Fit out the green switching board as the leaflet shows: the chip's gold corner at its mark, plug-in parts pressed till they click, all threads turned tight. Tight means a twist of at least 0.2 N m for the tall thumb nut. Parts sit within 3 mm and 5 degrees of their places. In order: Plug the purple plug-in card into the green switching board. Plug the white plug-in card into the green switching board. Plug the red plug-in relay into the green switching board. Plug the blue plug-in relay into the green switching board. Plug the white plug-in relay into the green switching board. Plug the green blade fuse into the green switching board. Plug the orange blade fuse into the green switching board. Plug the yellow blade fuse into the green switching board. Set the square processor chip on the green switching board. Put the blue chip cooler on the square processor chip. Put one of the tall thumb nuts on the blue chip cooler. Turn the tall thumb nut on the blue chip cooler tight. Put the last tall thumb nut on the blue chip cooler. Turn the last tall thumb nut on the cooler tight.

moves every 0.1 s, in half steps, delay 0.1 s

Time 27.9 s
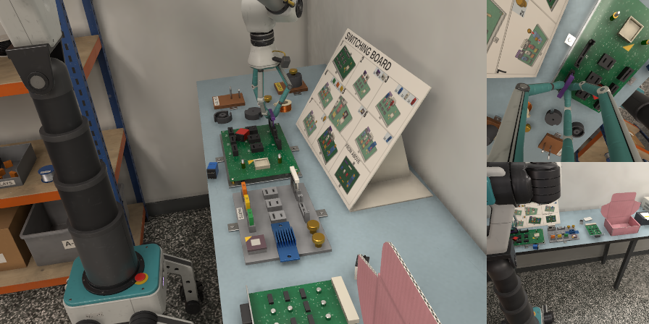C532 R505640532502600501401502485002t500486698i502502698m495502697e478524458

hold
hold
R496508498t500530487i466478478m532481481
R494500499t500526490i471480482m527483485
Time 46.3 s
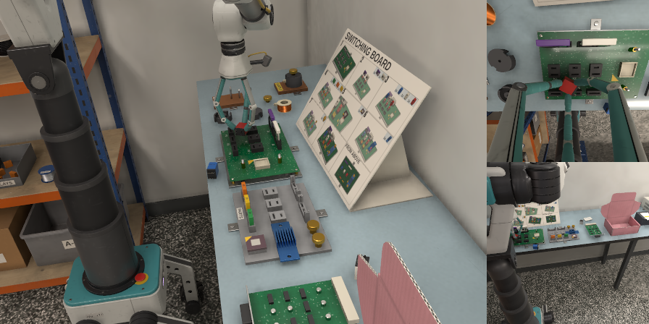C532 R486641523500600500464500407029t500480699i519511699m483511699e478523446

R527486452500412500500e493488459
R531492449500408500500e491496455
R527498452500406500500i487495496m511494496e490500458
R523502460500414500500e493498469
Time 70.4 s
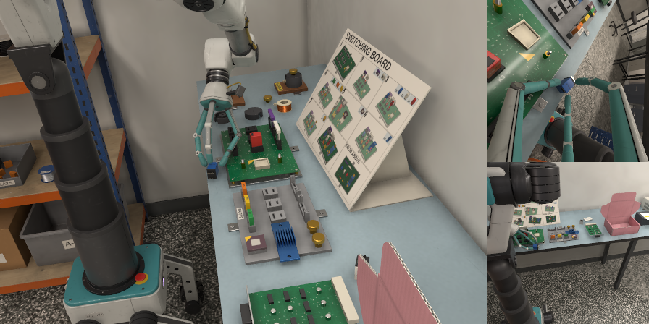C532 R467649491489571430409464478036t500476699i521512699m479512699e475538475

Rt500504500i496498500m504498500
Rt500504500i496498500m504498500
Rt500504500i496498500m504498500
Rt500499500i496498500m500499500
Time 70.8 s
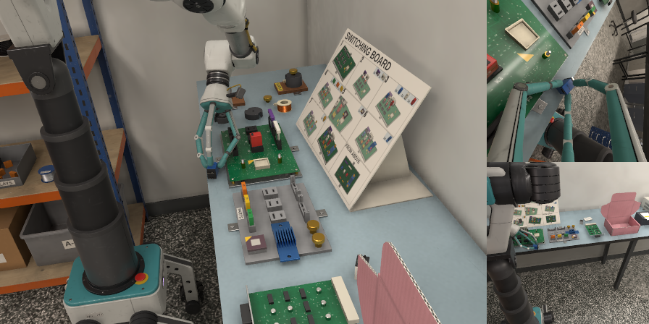C532 R467650490489571430409464479025t500481699i516509699m484510700e475538475

Ri496498500m500500499
Ri496498500
Ri496498500
Ri496498500m499500500
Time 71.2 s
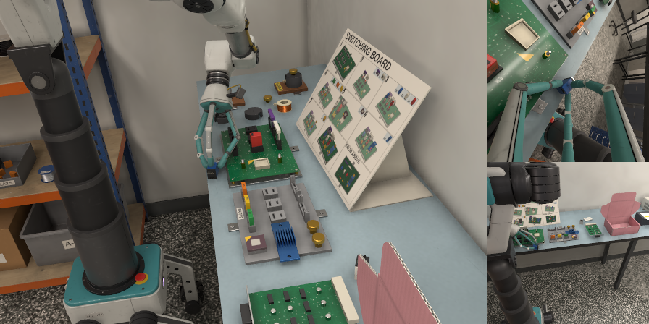C532 R467650490489571430409464479021t500480699i511506699m484510699e475538475

Ri496498500
Ri496498500
Rt500501500i498499500m501499500
Rt500505498i494496497m507496498
Rt500504499i495497498m505497499
Rt500504499i494496497m505497498
Rt500505499i492496497m507496498
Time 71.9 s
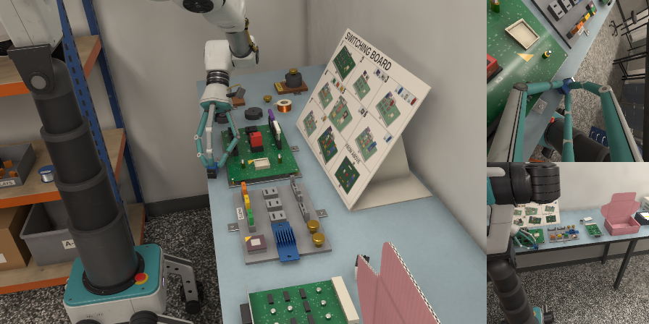C532 R467649490489571430409464479016t500482699i507504699m485509699e475538475

Rt500506499i492495497m508495498
hold
Rt500506498i491494496m508495497
Rt500507498i490494496m509494497
Rt500508497i489494495m511493495
Rm511493496
Ri490494496
R497498500
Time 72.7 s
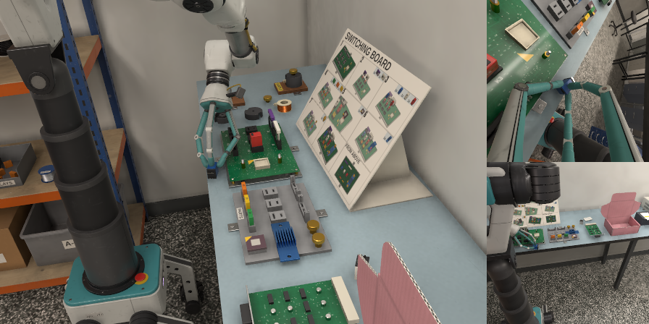C532 R467649490489571430409464479014t500483699i505503698m486509699e475538475

R497484500
R497470500
R498454501t500506498i493497498m508493496
R498446501t500505499i498499500m506493497
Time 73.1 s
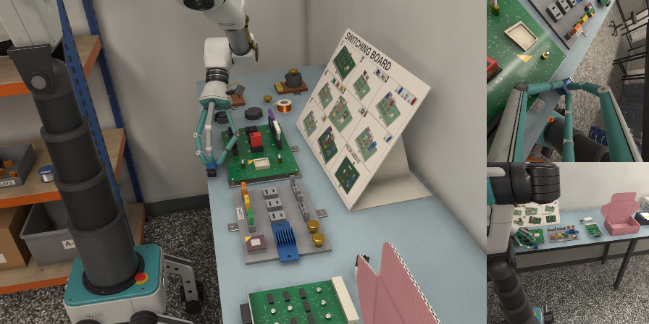C532 R466647490489571430409464478013t500483698i503502698m486509699e475537474

R501442504500500497500
R502444510504502495500
R508450526511504488500i497499499
R517458542518508477500
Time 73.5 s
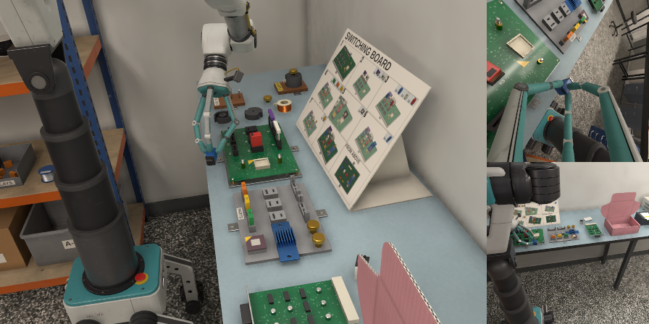C532 R467638491490572431408466478013t500482699i504502698m485509699e477531472

R525468561529512468500
R533476575540516460500
R537482584550520453500m506492497
R537488589559524449500
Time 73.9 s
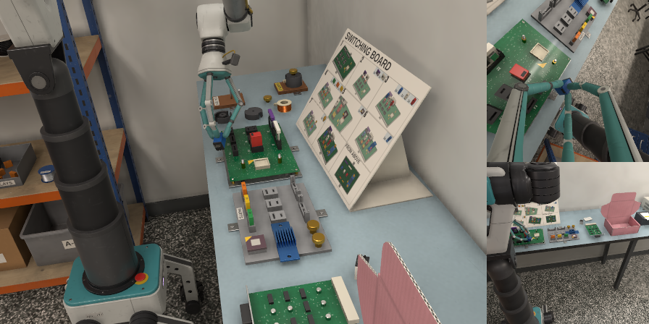C532 R472634502500584445403488481013t500482699i504502698m485509699e478523469

R538490590567528449500
R537494589572530452500
R538494590575530457500
R537496589577532461500
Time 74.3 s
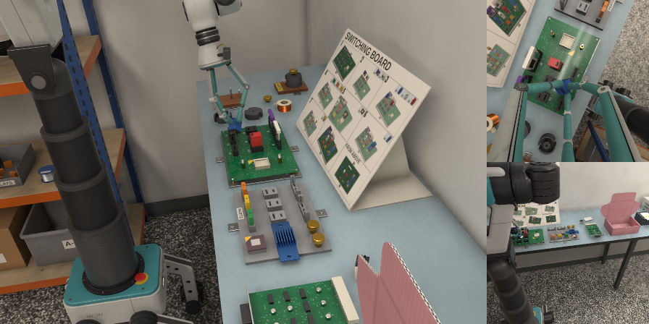C532 R481634518520595477402521498013t500482699i504502698m485508699e479517462

R538498590578530468500i499500500
R539500587577528473500t500507497i498499499m508492496e491542438
R538502583568524479500t500508498i496498499m509491496e491546445
R534504576560520485500t500509497i495497498m511490495
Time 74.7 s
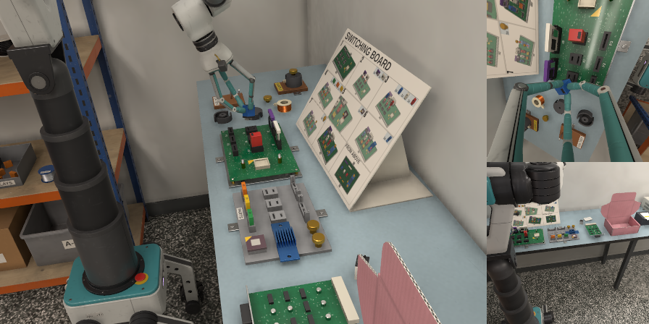C532 R490634537539591517410533530013t500482698i503502698m485508699e478522450

R529510565546514490500
R521516551534510493500i496498498
R515524531t500508498i498499499m509491496
R506528515t500506499i499500500m507493497
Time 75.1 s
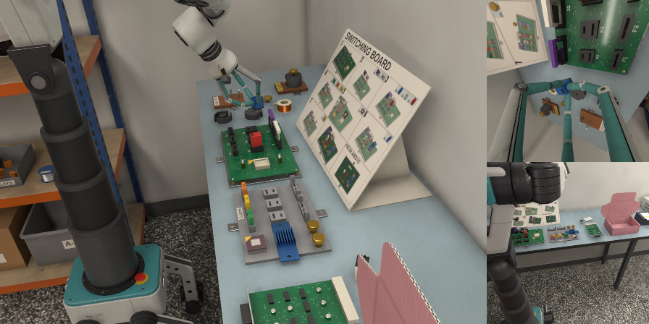C532 R494635546544584533414529542013t500483698i503502698m485508699e477529447

R500530507503500498500e495524503
R497532502e497518502
R497532502t500507498
R498530501
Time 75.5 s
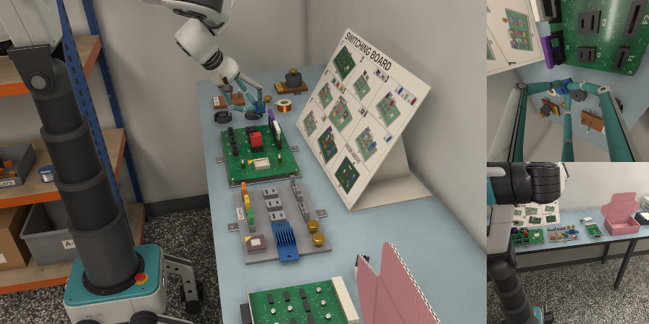C532 R495641548545582535414529543014t500482699i504502698m485508699e476535447

R498524501
R497520500
hold
R498504501
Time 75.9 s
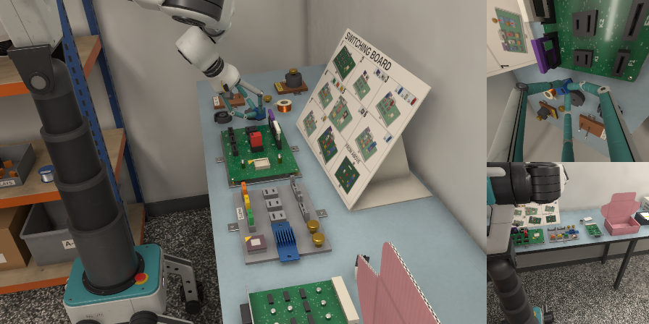C532 R495645548545582535414529543014t500482699i504503698m485508699e475537448

hold
hold
R498504501
R498508501500500503500
R498512501
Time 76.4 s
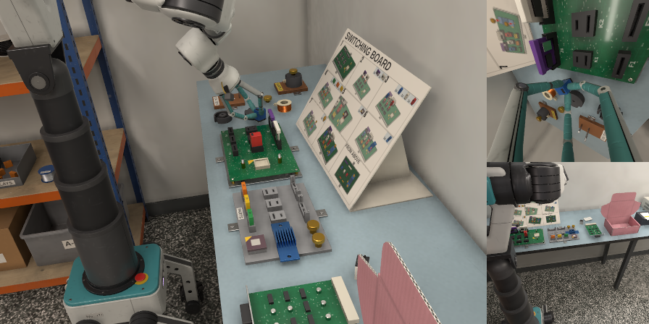C532 R495646548545582535414529543014t500482699i504503698m485508699e475538448

R498512501
R498510501
R498508501
hold
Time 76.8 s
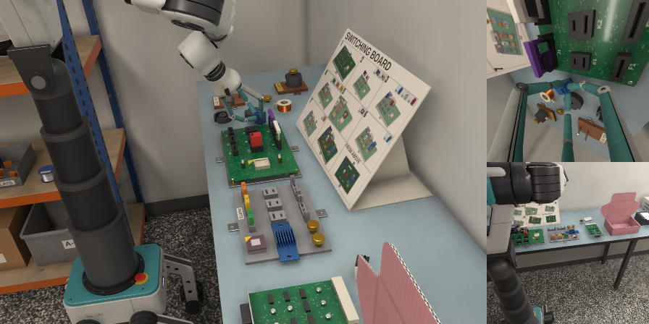C532 R495648548544583535414528543014t500482699i504503698m485508699e475539448

hold
hold
Rt500505499i499499500m506494498
R498496501t500502499m502498499
Rt500499500i501500500m499500500
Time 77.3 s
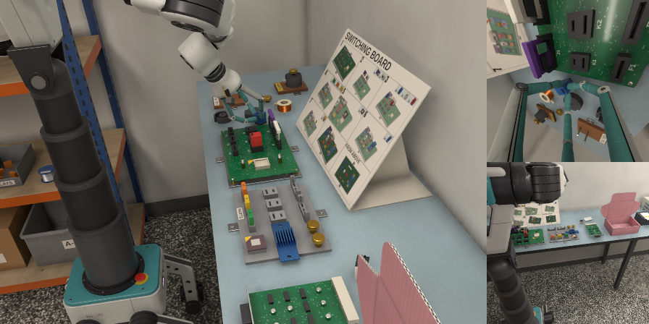C532 R495648548544583535414528543014t500482699i504502699m485509699e474540448

Rt500499500i501501500m499500500
Rt500498500i502502500m499501500
R497496502t500501500i501501500m500499500
R491486497t500497500i503502500m498501500e503486498
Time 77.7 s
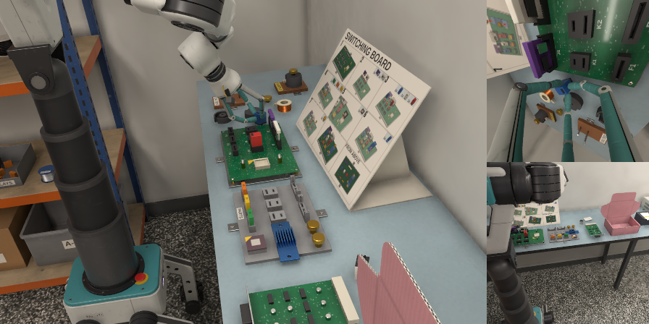C532 R495648548544583535414528543018t500480699i506504699m483510699e475540448

R487474492t500491500i512506500m492504500
R487470492494496499500t500490500i517509500m491505500
R492472496488490501500t500495500m495503500
R500474503480478502500t500501500i507504500m500501500
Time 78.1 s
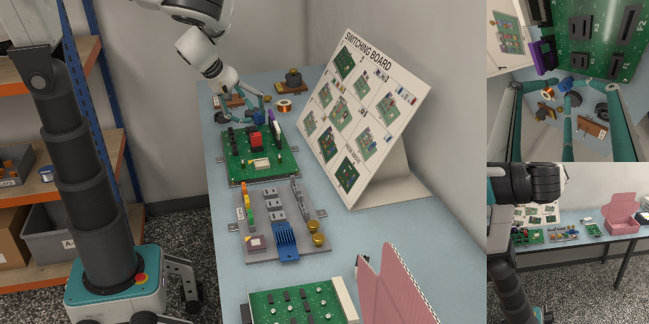C532 R493645546544583534414528542040t500471699i519511699m475514699e475537447

R506476508470466506500i502502501
R511478512461450510500m501499500
R515480514453440513500
R521484520453432516500
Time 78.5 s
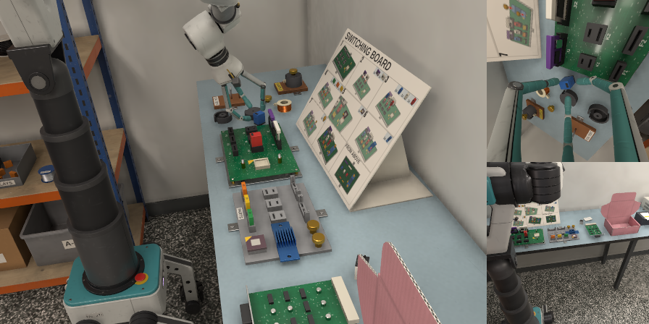C532 R494642546534590527406530518042t500473699i523514700m476514699e478528453

R523488523454428518500
R522492524459426521500
R518494522463426524500
R514498520469432526500
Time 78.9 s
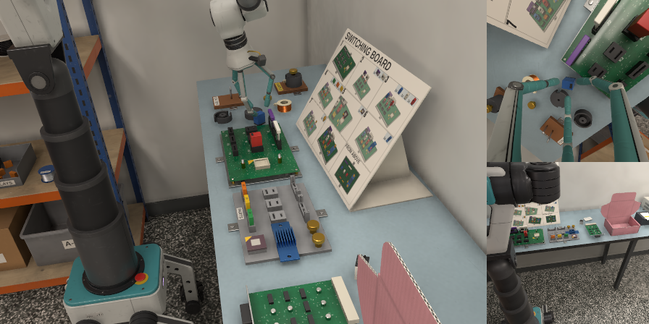C532 R497641549517598512406520473042t500473699i523514700m476513699e479520465

R511500516476440524500
R505504511484456519500
R503506508491470511500
R500510503
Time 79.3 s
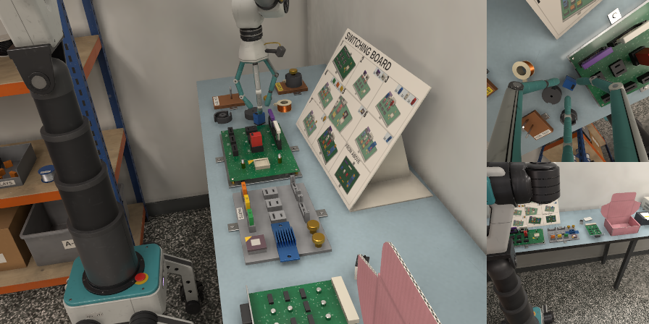C532 R498642550502600502418502443042t500473699i523514700m476513699e478526473

R498510501498492501500
hold
hold
R498500501
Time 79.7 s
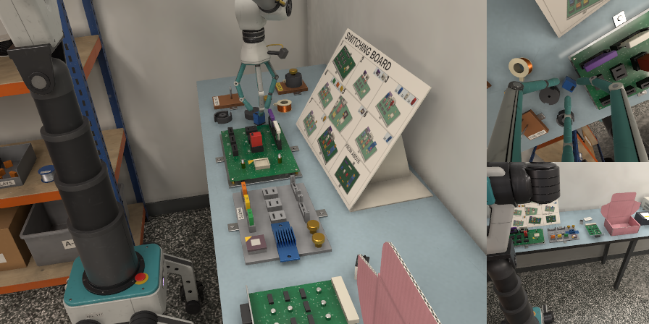C532 R498643550500600500421500439042t500473699i523514700m476513699e477528474

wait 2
R496504501
R496508501
R494514499
R494518499
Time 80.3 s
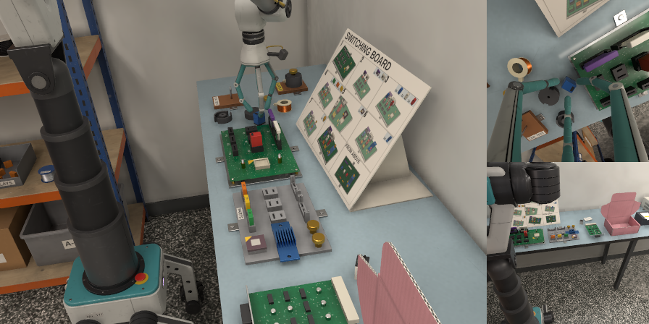C532 R498644550500600500421500439042t500473699i523514700m476513699e477528474

R496520501
R496518501t500502500i498498500m502499500
R498512501t500504500i496497500m504498500
R498506501t500504500i496497500
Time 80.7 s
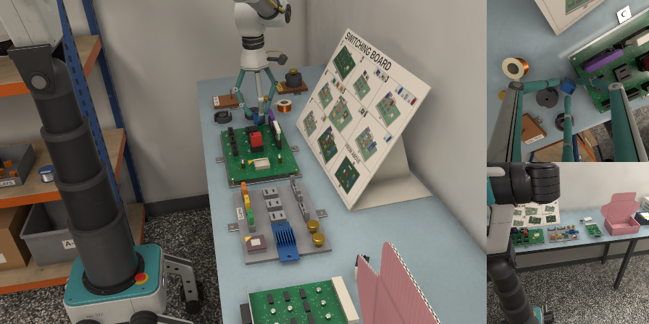C532 R498648550500600500421500439039t500474699i522513700m477513699e477531475

R498502501t500504500i495497500m504498500
Rt500504500i495497500m504498500
Rt500504501i495497500
Rt500504501i495497500m503498501
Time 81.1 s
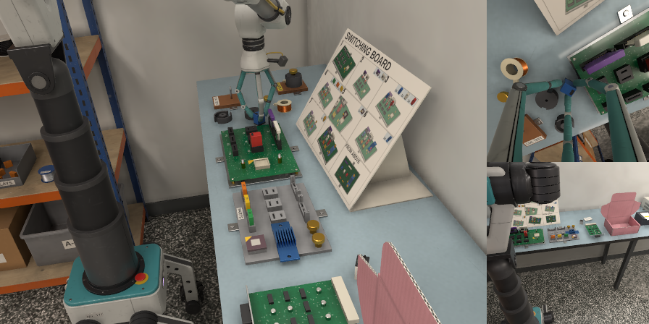C532 R498649550500600500421500439026t500480699i516509700m482510699e476531475

Rt500505500i499500500m499500500
Rt500504498i495497498m504498498
Rt500509496i487492495m513493495
Rt500513495i480488491m521489492
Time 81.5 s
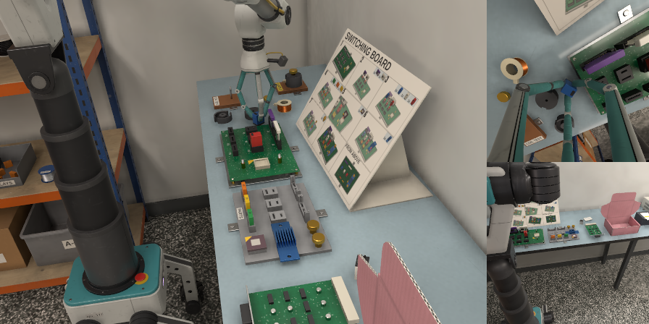C532 R498649550500600500421500439022t500484699i514508700m483510699e476531475

Rt500511496i481490492m519490493
Rt500508497i484493494m515493495
R498490501498502501500t500508498i484494495
R498474501498506501500
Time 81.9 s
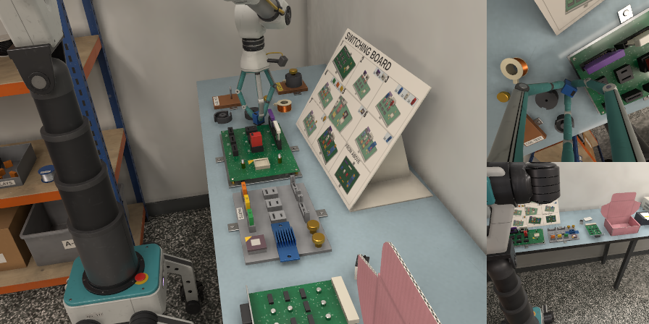C532 R498649550500600500421500439019t500485698i514507699m484509699e476531475

R496454498500516500500
R493436490499530498500
R488432469499540498500
R478442447500546500500
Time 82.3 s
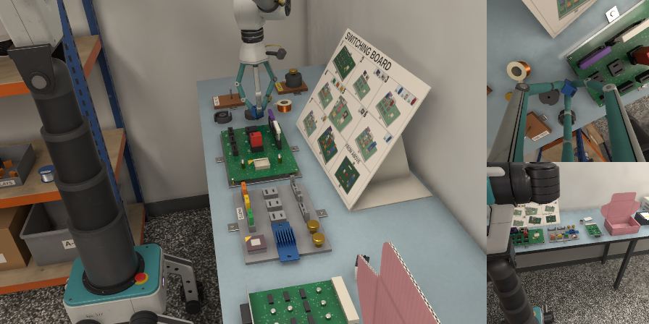C532 R497641549500600500415500448019t500485698i514507699m484509699e477527473

R472462429500548500500e510454430
R470482421500548500500i483494494m515494495e506462428
R475498432498544501500
R481512455500536503500
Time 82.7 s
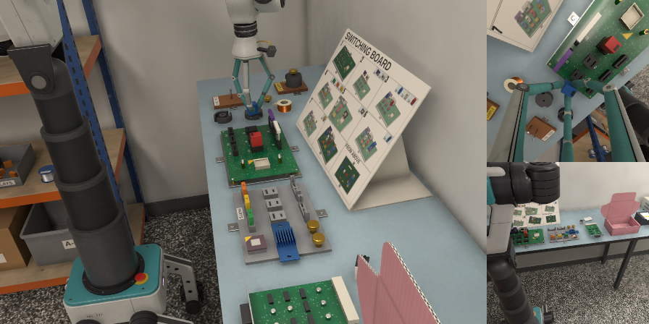C532 R493636536501600500403501476019t500485698i513507699m484509699e479518460

R487518475498526501500
R493518490
R496512498
R497506502t500507498i483495494m516494495
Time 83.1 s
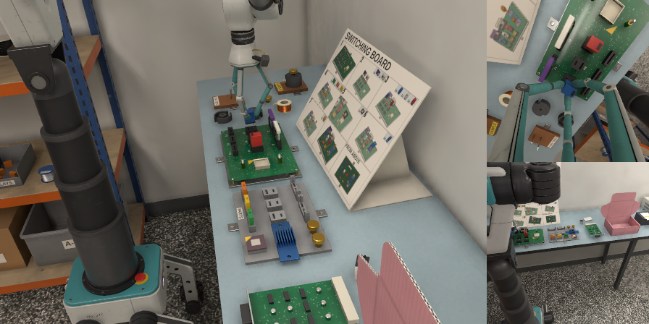C532 R492638533500600500401500486019t500485698i513507699m484509699e479518458

hold
hold
hold
R501500502500502503500
R503502500m517494494
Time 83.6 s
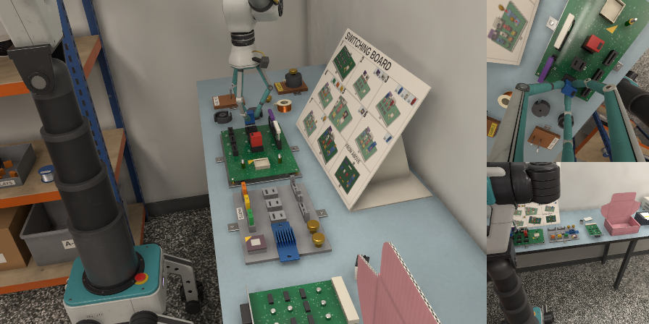C532 R492639533500600500401500487020t500485698i513508699m484509699e479519459

R503506500500502503500
R503508500
R500508500
R498508501
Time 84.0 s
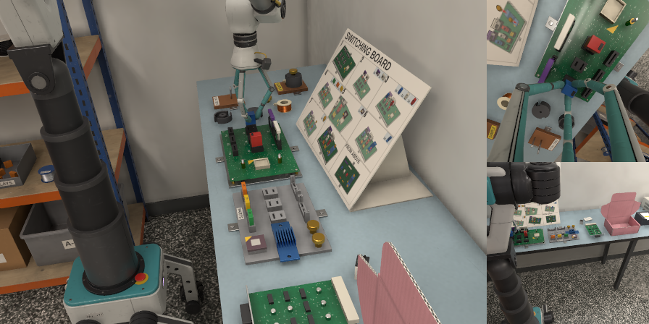C532 R492640532499600499401498488020t500486698i513508699m484509699e479520459

R498506501
R498506501t500506499i482495494m518494494
R498504501500500500500
R498504501t500507498i480494492m520493493
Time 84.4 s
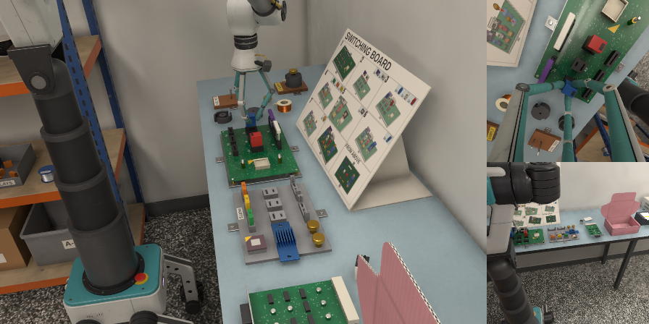C532 R492642532498600499401498488020t500486699i513508699m484509699e479522459

Rt500509497i478493491m522492492
Rt500511496i476492490m524491491
hold
Rt500510497i477493491m523492491
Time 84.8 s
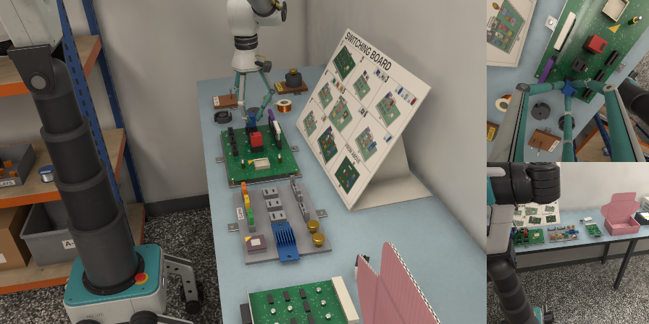C532 R492642533498600500401498488019t500486698i513508699m484509699e479522459

R498504501t500519492i464486483m536485483
R497510500t500530487i453479473m547478474
R497514500t500530487i452478472m548477473
R497518500t500528488i451478472
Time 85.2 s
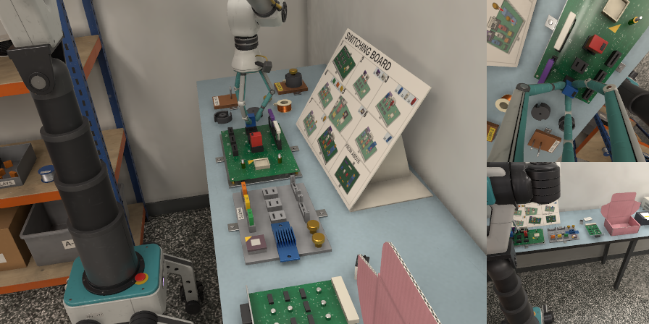C532 R492642533498600500401498488017t500488697i513508699m485510698e479522459

R497522500m548477473
R496526501
R496526501
Rt500530486i456474474m543474476
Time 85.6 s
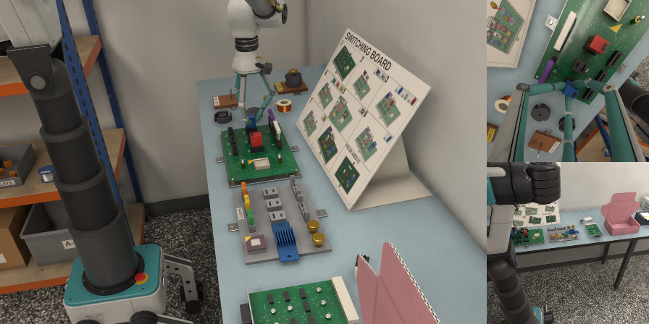C532 R493643532498600500401498488016t500489697i513508699m486510698e479523459

R494518499
hold
hold
hold
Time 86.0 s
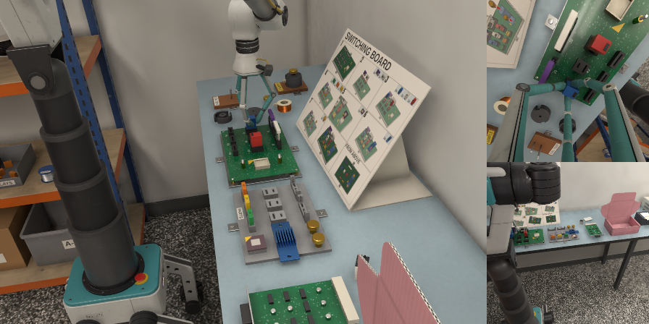C532 R493644533499600500401499488015t500490696i513505698m485508697e479524460

R494506499t500524490i462480480m536479482
R498500501t500520492i467483484m532482485
R500496503t500517494i470485487m528484488
R500494503t500515494i473486488m526486489
R500494503t500514495i475487489m524487490
Rt500510497i479490492m519489493
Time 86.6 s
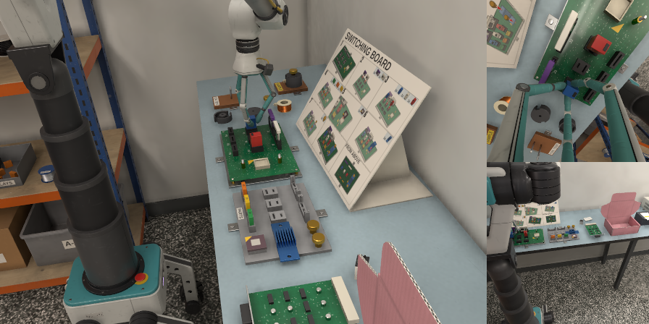C532 R493644533498600499401498488016t500489696i514506698m485508698e479523460

Rt500506498i484492494m515492495
Rt500508498i482491493m516491494
Rt500510497i480490492m518490493
Rt500511496i478489491m520489492
Rt500506498i489494496m510494497
R500498503t500499500i500500501m500500501
Ri501500500m499500500
Rt500498500i501500499m499501499
R498492501t500498500i501501499m498501499
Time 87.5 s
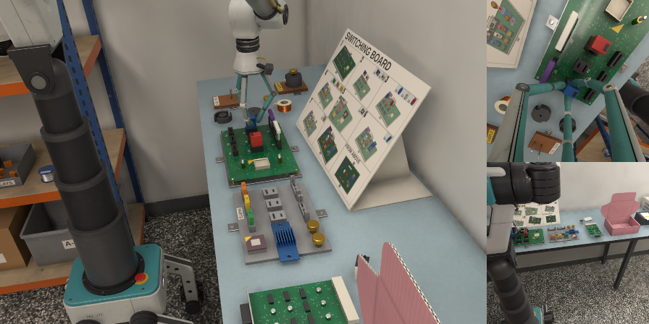C532 R493644533498600499401498488020t500488697i516507700m483509699e479523460

R498476501t500497500i501501500m498501500
R498460501t500494500i504503500m496502500
R497448500t500489502i508506501m493504501
R501446487500498500500t500489502i507505500m495503501
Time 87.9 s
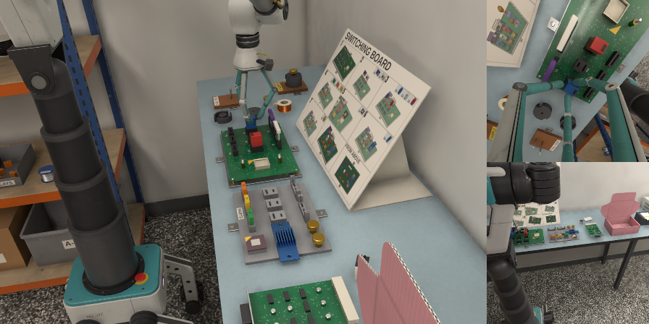C532 R493640533498600500401498488029t500482697i519510699m480511698e479521459

R508450465499498498500m497502501
R517462437498496497500t500497501i501501500
R525474407498494494500
R532484385497492492500t500499500e489468408
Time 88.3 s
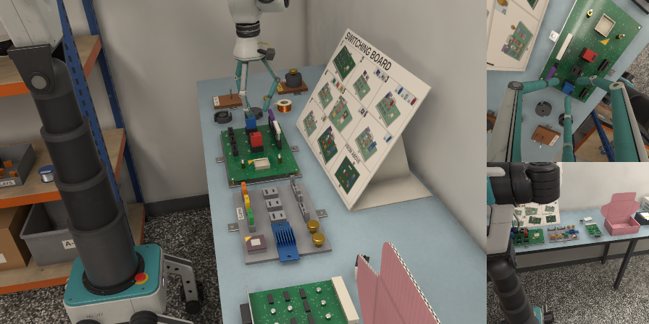C532 R495632526500600499401500486043t500472699i525514699m476514700e479516453

R534492374496488488500i500501500
R535496368495486486500
R534498367494484485500
R534498367491482484500e467498396
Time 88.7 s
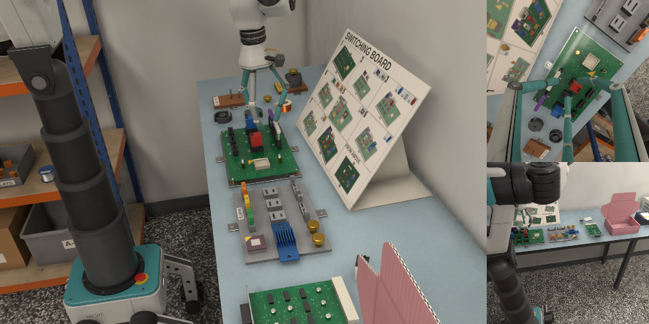C532 R502631505506600498402506480044t500472699i525515699m476514700e476510438

R532498368489480481500e461502395
R532498368490478478500e455512393
R534498367488478476500e450510396
R534500367487478478500e447508403
